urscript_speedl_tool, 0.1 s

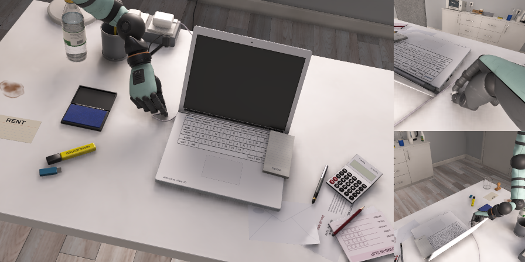R 3 880 854, 46 88 -11, -8 -8 -99, 0, tips 15 37 124, 21 55 126, 5 44 65, -12 42 58, -27 39 53. Base. Camera 1628, 8 74 67, 99 -11 0

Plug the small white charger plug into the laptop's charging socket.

speedl(in_tool([-0.002, -0.007, -0.008, 0.34, -0.41, 0.08]), a=5)
rq_move(255)
set_thumb([0.000, 0.000, 0.000])
set_index([0.000, 0.000, 0.000])
set_middle([0.000, 0.000, 0.000])
set_ring([0.000, 0.000, 0.000])
set_little([0.000, 0.000, 0.000])
set_base([0.000, 0.000, 0.00])
